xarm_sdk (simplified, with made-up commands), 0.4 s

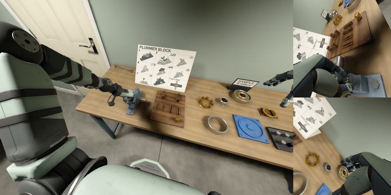R 448 -356 344, 0 0 -100, 100 0 0, 81, tips 13 -10 103, 18 89 104, 3 90 105, -11 90 102. L 454 210 86, -1 -1 -100, -58 81 0, 8, tips 13 -25 104, 13 -54 105, 6 -37 58, -8 -34 52. Base. Head 14 52. Camera 127 18 598, 60 15 -79, 25 -97 0
right.set_servo_cartesian([448.1, -355.6, 343.8, -180.0, 0.0, 90.0])
right.set_gripper_position(850)
right.move_thumb(12.5, -10.4, 103.3)
right.move_index(17.8, 89.0, 104.3)
right.move_middle(3.3, 89.6, 105.3)
right.move_ring(-10.6, 89.9, 102.2)
left.set_servo_cartesian([453.9, 210.2, 86.3, -179.8, -0.8, -144.3])
left.set_gripper_position(81)
left.move_thumb(12.5, -25.3, 104.0)
left.move_index(12.9, -53.9, 105.2)
left.move_middle(5.9, -37.2, 58.0)
left.move_ring(-8.4, -34.0, 51.8)
base.move(0.0, 0.0, 0.0)
head.move(14.2, 51.7)

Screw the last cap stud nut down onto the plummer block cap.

right.set_servo_cartesian([447.9, -356.8, 343.4, -179.9, -0.1, 90.0])
left.set_servo_cartesian([452.8, 208.9, 85.5, -180.7, -0.4, -96.0])
left.set_gripper_position(96)
left.move_thumb(12.5, -24.4, 104.2)
left.move_index(12.7, -55.5, 105.1)
left.move_middle(5.7, -37.1, 57.6)
left.move_ring(-8.4, -33.8, 51.1)
base.move(0.1, 0.1, 0.0)
